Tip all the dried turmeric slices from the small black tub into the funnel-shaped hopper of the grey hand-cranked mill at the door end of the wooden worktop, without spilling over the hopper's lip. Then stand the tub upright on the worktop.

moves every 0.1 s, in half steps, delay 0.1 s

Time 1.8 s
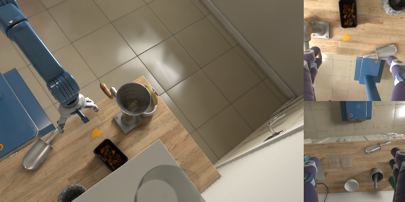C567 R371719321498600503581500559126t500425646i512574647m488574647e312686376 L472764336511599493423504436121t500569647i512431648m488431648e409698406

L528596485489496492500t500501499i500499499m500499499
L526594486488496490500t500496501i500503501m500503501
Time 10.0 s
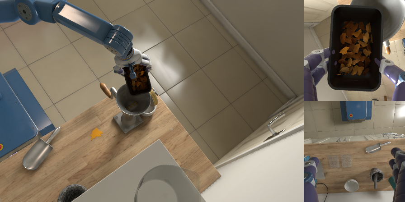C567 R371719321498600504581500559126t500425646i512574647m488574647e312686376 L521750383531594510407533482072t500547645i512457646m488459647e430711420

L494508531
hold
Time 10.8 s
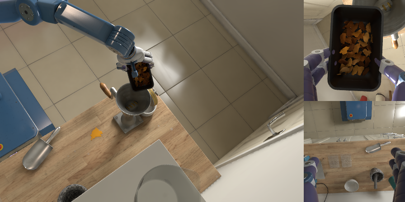C567 R371719321498600503581500559126t500425646i512574647m488574647e312686376 L523751387533593516408536485072t500547645i512457646m488459647e431712420

L499506503518504486500
L500508500523504483500
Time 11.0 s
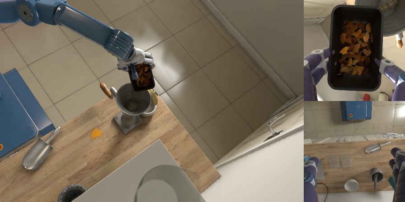C567 R371719321498600503581500559126t500425646i512574647m488574647e312686376 L525751386538591520409540489072t500547645i512457646m488459647e431712419

L495508496528506485500
L488506495529506487500
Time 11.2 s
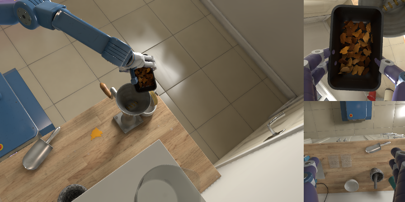C567 R371719321498600503581500559126t500425646i512574647m488574647e312686376 L526751385543586527412546495072t500547645i512457646m488459647e430712417

L481506494528506489500
L478504496528506492500
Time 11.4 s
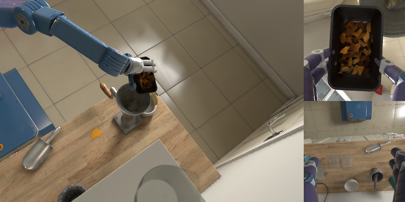C567 R371719321498600503581500559126t500425646i512574647m488574647e312686376 L527751383548580535414551502072t500547645i512457646m488459647e429713413

L478508496528506494500
L478510496528506494500
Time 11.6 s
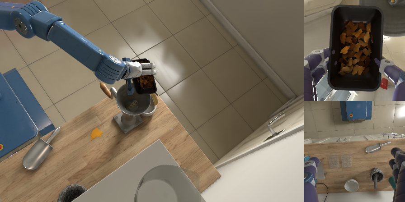C567 R371719321498600503581500559126t500425646i512574647m488574647e312686376 L526750381551575542416553509072t500547645i512457646m488459647e428714409

L476510497528506494500
L473510496528504494500
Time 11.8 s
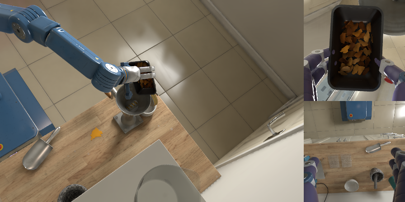C567 R371719321498600503581500559126t500425646i512574647m488574647e312686376 L526750379555569548418554516072t500547645i512457646m488459647e427715406

L473512496528504494500
L471516497528502494500
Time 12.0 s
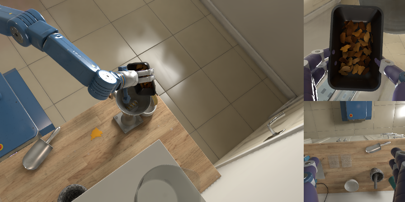C567 R371719321498600503581500559126t500425646i512574647m488574647e312686376 L525749377558562553420555523072t500547645i512457646m488459647e426716403

L471516497528502494500
L471518497528502494500
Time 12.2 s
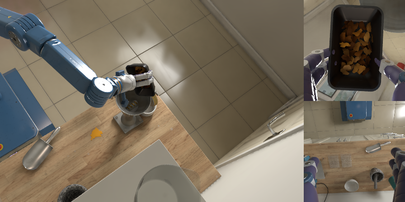C567 R371719321498600503581500559126t500425646i512574647m488574647e312686376 L524748375560555558422556528072t500547645i512457646m488459647e425718400

L470520498528500492500
L470522498529500491500
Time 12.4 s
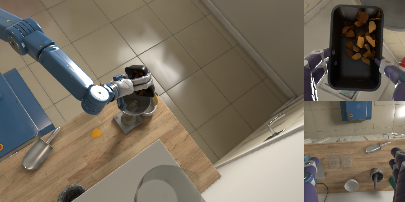C567 R371719321498600503581500559126t500425646i512574647m488574647e312686376 L523747373563547562425557533072t500547645i512457646m488459647e424719397

L470522498530500493500
L470524498530500493500
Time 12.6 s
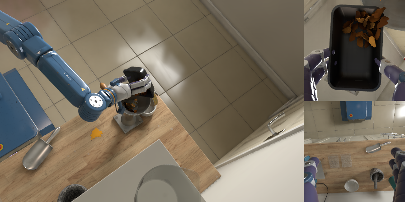C567 R371719321498600503581500559126t500425646i512574647m488574647e312686376 L522747371565538566427557538072t500547645i512457646m488459647e423721394

L470526500530502493500
L470526500530502493500
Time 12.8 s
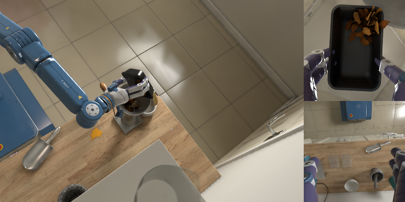C567 R371719321498600503581500559126t500425646i512574647m488574647e312686376 L521747369566529569430557543072t500547645i512457646m488459647e423724391

L470528500529502491500
L470532500529502491500
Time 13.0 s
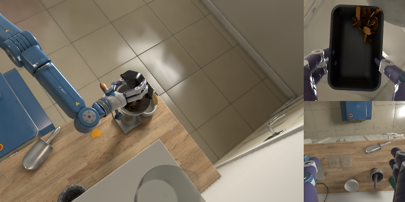C567 R371719321498600503581500559126t500425646i512574647m488574647e312686376 L520747367567520571433557548072t500547645i512457646m488459647e422726389

L472532499530502493500
L474532498530502493500
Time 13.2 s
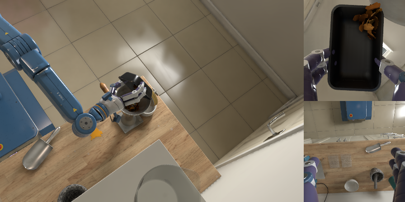C567 R371719321498600503581500559126t500425646i512574647m488574647e312686376 L518747365569510572436556553072t500547645i512457646m488459647e421728387

L474534498530502493500
L475536500530502493500
